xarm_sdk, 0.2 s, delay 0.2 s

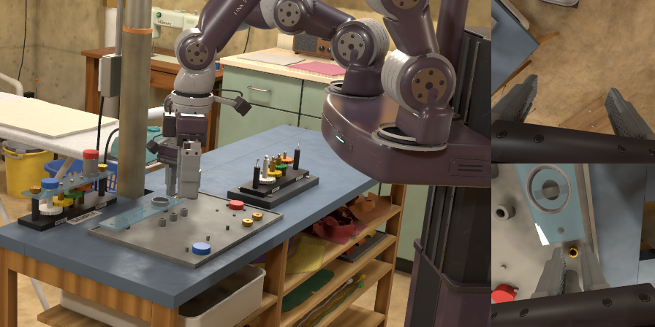R 418 -439 36, -2 1 -100, 79 -61 -2, 24. L 445 192 275, 0 0 -100, 0 100 0, 94. Base. Camera 551 1513 712, -15 -95 -29, -99 13 8
right.set_servo_cartesian([417.9, -439.4, 36.3, -179.0, 0.3, 52.1])
right.set_gripper_position(215)
left.set_servo_cartesian([444.7, 192.3, 275.3, 180.0, -0.1, 180.0])
left.set_gripper_position(850)
base.move(0.0, 0.0, 0.0)

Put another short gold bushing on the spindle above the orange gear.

right.set_servo_cartesian([417.5, -439.6, 24.1, -179.2, 0.4, 52.1])
left.set_servo_cartesian([444.6, 192.4, 275.2, 180.0, -0.2, 180.0])
base.move(-0.1, 0.0, 0.0)
